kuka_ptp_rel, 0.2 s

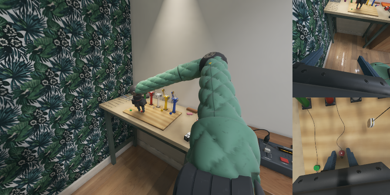R joints -19 114 -3 99 88 -68 -76, 645 -786 16, 2 -35 -94, -100 -6 0, 32. L joints 63 20 -36 94 88 -89 143, 830 -32 197, 1 -76 -65, -99 7 -11, 110. Torso joints 491. Camera 114 -82 477, 53 -77 -37, -82 -57 1

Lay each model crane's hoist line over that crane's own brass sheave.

R: PTP_REL {A1 -0.10, A2 0.01, A3 0.02, A4 -0.04, A5 -0.01, A6 0.08, A7 0.01}
L: PTP_REL {A1 0.05, A2 0.00, A3 0.02, A4 -0.01, A5 0.03, A6 -0.03, A7 0.02}
